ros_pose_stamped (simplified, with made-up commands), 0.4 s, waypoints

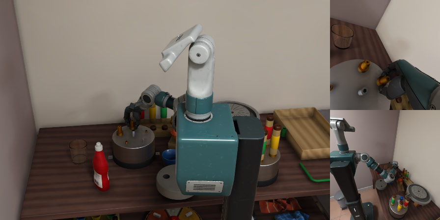R 305 -644 950, 1 1 -100, 76 -65 0, 22, tips 16 28 124, 24 66 125, 6 63 125, -10 41 57, -22 41 52. Base. Camera 128 1001 2010, 1 -86 -51, -100 -2 1
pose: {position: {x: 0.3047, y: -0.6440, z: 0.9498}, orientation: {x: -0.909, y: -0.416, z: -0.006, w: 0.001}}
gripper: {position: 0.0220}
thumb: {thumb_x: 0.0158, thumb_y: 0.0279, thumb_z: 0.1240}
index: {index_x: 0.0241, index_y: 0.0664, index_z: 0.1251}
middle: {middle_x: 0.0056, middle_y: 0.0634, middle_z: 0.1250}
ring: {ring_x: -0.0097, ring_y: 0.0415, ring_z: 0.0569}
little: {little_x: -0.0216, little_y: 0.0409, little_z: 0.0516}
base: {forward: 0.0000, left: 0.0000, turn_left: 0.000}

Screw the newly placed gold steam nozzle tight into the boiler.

pose: {position: {x: 0.3059, y: -0.6449, z: 0.9518}, orientation: {x: -0.947, y: -0.321, z: -0.006, w: -0.001}}
gripper: {position: 0.0247}
thumb: {thumb_x: 0.0156, thumb_y: 0.0266, thumb_z: 0.1242}
index: {index_x: 0.0240, index_y: 0.0688, index_z: 0.1253}
middle: {middle_x: 0.0056, middle_y: 0.0660, middle_z: 0.1251}
ring: {ring_x: -0.0098, ring_y: 0.0412, ring_z: 0.0572}
little: {little_x: -0.0213, little_y: 0.0409, little_z: 0.0515}
base: {forward: 0.0001, left: -0.0002, turn_left: 0.000}
